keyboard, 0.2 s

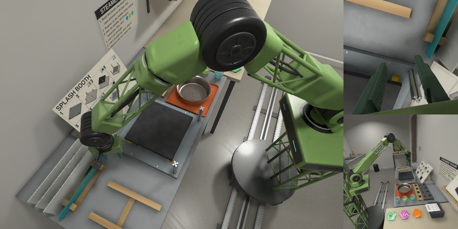R -229 791 293, 0 100 1, -100 0 -9, 48. Base. Camera 938, 1 84 54, 100 -2 0

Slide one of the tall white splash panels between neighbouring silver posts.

B 16 43 -0.9
